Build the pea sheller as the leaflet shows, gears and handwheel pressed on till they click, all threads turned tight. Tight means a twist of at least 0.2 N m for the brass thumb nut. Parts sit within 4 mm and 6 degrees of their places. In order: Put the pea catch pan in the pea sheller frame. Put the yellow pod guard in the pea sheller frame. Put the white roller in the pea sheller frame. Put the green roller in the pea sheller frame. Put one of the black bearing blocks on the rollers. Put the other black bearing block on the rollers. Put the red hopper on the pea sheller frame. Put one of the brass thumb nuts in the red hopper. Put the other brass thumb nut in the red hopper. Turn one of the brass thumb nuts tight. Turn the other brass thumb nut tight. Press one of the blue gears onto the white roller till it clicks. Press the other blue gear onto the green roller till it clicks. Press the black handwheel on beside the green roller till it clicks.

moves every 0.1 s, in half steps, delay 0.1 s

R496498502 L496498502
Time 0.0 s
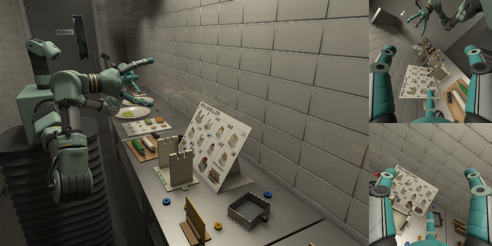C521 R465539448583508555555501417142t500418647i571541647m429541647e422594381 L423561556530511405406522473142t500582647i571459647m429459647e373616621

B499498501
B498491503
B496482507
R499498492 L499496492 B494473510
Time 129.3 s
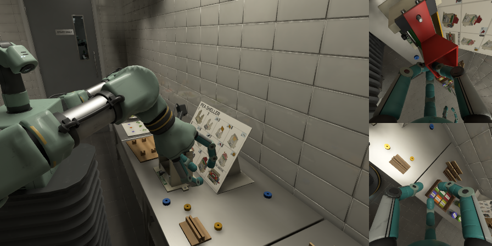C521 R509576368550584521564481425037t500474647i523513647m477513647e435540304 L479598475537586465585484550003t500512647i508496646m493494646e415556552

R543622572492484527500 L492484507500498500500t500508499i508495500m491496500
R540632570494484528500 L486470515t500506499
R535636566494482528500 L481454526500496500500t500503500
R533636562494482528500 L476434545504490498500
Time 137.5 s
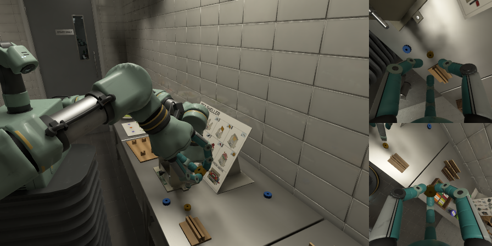C521 R508572364553582521562479424020t500482646i516509647m485508647e431541301 L503627426490599497595510528037t500527647i523487646m477486646e455560476

L491574488497512510500
L494550495500508507500
L493532500499506504500
L494514501
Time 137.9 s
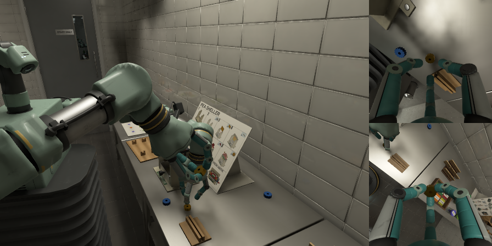C521 R508572364553582521562479424020t500482646i516509647m485508647e431541301 L503640423483599496596517522037t500527647i523487646m477486646e455571467

hold
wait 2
Rt500511495m514494493
L495498504
R496496505 L495498506
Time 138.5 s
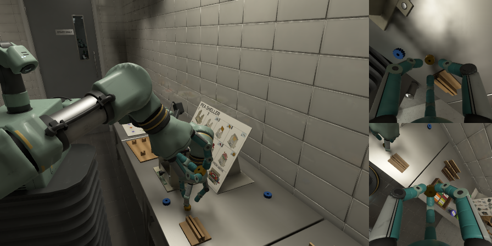C521 R508572364553582521562479424020t500482646i516509647m485509647e431541301 L503641423483598496596517521037t500527647i523487646m477486646e455573466

L494498508
hold
hold
hold
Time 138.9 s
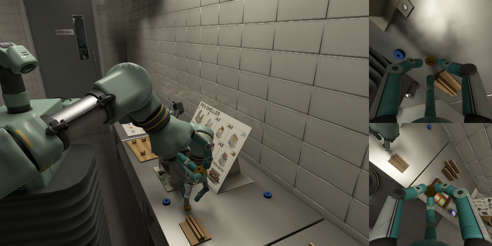C521 R508572364553582521562479424020t500482646i516509647m485509647e431541301 L503641423483598496596517521037t500527647i523487646m477486646e455573467

L493498502
L492506501
L490516503
L488530503
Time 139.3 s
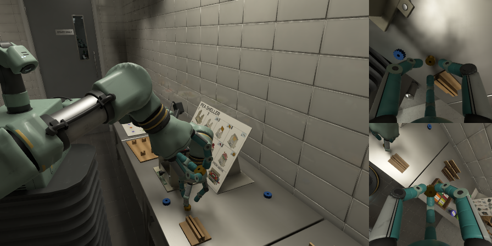C521 R507572364553582521562479424020t500482646i516509647m485509647e431541301 L502642423483598496596517521037t500527647i523487646m477486646e455573467

L488536503
L488536503
L490526503
L493514502
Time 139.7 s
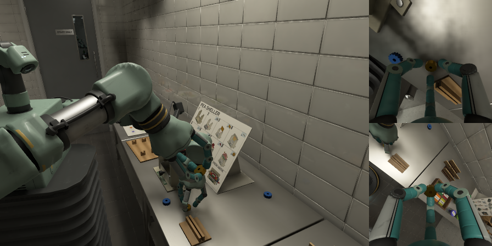C521 R508572364553583521562479424020t500482646i516509647m485509647e431541301 L501648423483598496596517521037t500527647i523487646m477486646e456576469

hold
L494498501
hold
hold
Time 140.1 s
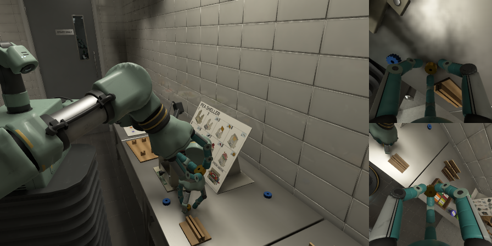C521 R507572364553582521562479424020t500482646i516509647m485509647e431541301 L501650423483599496596517521037t500527646i523487646m477486646e456578469

Lt500496500i497502500m503502500
Li496502500
Lt500495500i496502500m503503500
Lt500495500i496502500m504503500
Lt500495500i496502500
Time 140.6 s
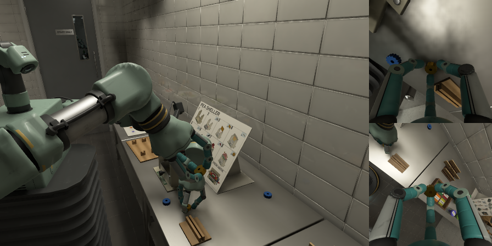C521 R508572364553583521562479424020t500482646i516509647m485509647e431541301 L501650423483598496596517521030t500523646i520489646m480488646e456578469

Lt500495500i496502500m504502500
Lt500495500i496502500m504502500
Lt500498499i498502499m502501499
Lt500495497i492505496m508505496
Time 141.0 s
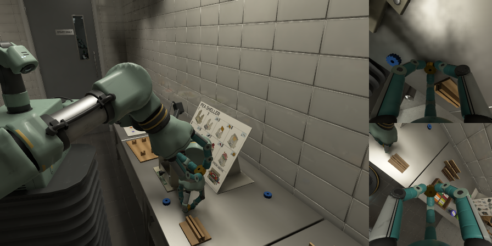C521 R507572364553583521562479424020t500482646i516509647m485509647e431541301 L501650423483598496596517521022t500518647i517490647m483490647e456578469

Lt500491495i487508493m513508493
Lt500490495i487508493m513508493
L496492502
L496484502i488506493m513507493
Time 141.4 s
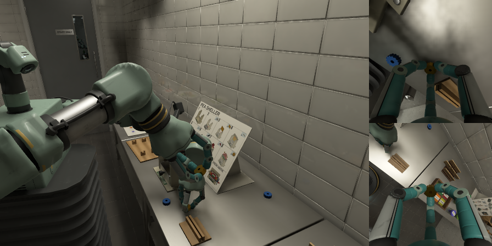C521 R508572364553583521562479424020t500482646i516509647m485509647e431541301 L501650423483598496596517521020t500517646i515491646m483491646e456578469

L496470502
L495458504i488506494
L495454504
L495460504
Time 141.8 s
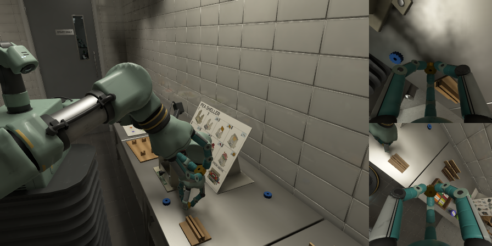C521 R508572364553583521562479424020t500482646i516509647m485509647e431541301 L501646423483598496596517521019t500517646i515491646m483491646e456575469

L496474502
L496486502
hold
hold
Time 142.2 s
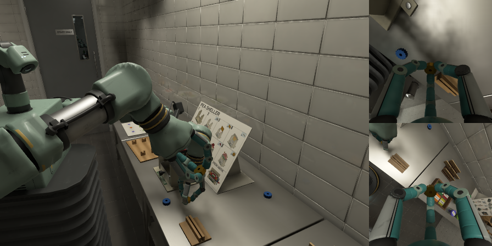C521 R507572364553582521562479424020t500482646i516509647m485509647e431541301 L501641423483598496596517521019t500517646i515491646m483491646e456572470

hold
L495480504500496500500
L495458504501488498500
L495420504502476497500
L494392505502466497500
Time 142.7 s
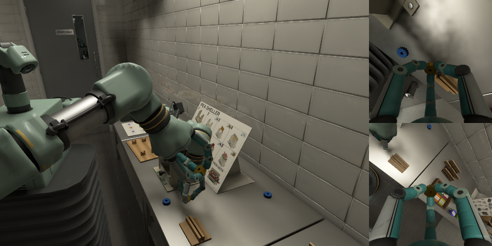C521 R508572364553583521562479424020t500482646i516509647m485509647e431541301 L501638423483599496596517523019t500517646i515491646m483491646e456570470

L493366510502458497500
L490354513504454498500
L489350522505450496500
R496496505 L487350528504450495500
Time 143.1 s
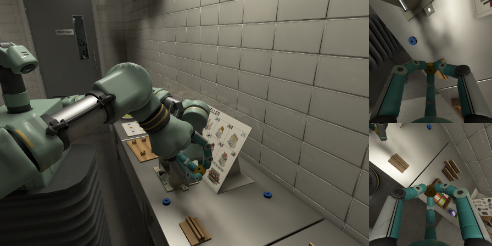C521 R507572364553582521562479424020t500482646i516509647m485509647e431541301 L500614425487599495586514548019t500517646i515491646m483491646e453552474

R496494519499498502500 L483354540502450497500
R492490541495494504500 L480358550502452497500
R489486577490486510500e538456553 L475366566501452498500
R485486609486478515500e552442577 L471374581501450498500
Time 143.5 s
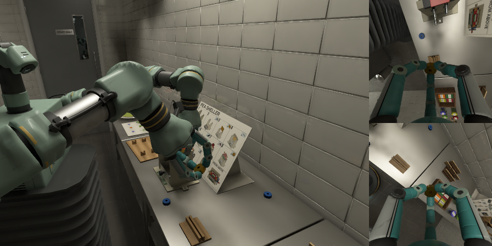C521 R507572366552583521563479425020t500482646i516509647m485509647e432540303 L499592430491599493571511570019t500517646i515491646m483491646e449540479

R483492635484474518500e564440598 L467388598500450497500
R482502647484472518500e570448610 L464404611500450497500
R480514650486470519500e571462618 L459426624500452497500
R480522650487468520500 L457446630498452499500
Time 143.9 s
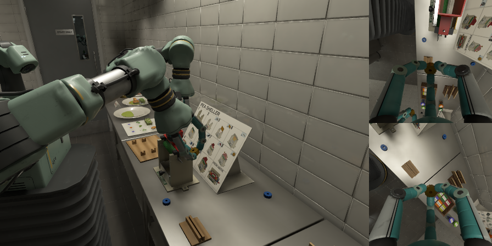C521 R504571387540589519575480437020t500482646i516509647m485509647e442529319 L494572446495600491546510588019t500517646i515491646m484491646e441528493

R479530647487468520500 L453472635498452499500
R481536646489468522500 L454496638498450499500
R482542644490466520500 L455526636498450499500e451534628
R482548644492466521500 L458550629497450500500
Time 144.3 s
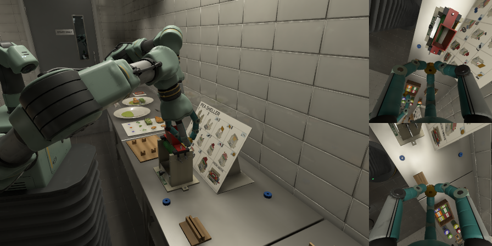C521 R501576413525595518588486454020t500482646i516509647m485509647e453525341 L486565469499599489519511598019t500517646i515491646m484491646e431524515

R481554641492466521500 L463580610497452500500
R483558635494468521500 L469596592497452500500
R485562624496470519500 L475608566497456500500
R485562609497472518500 L482608544497458500500
